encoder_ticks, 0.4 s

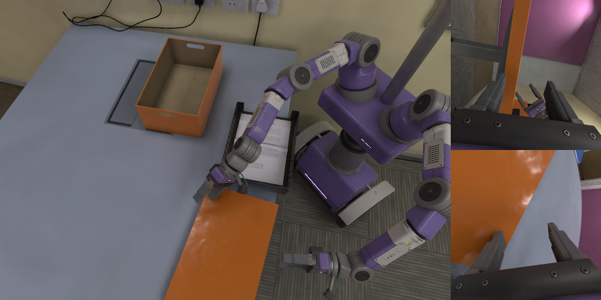R joints 1 80 35 40 88 -35 -43, 794 -41 821, 76 4 -65, 64 5 76, 72. L joints 39 71 18 64 -96 -54 -59, 689 265 795, 80 -60 0, 0 0 100, 65. Torso joints 106. Camera 926 325 1769, -26 -44 -86, -84 54 -2
2054,2957,2444,2502,3051,1654,1557,72,2493,2858,2255,2772,953,1433,1377,65,106

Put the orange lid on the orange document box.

2052,2966,2444,2492,3051,1658,1555,73,2439,2963,2238,2617,944,1437,1425,65,106
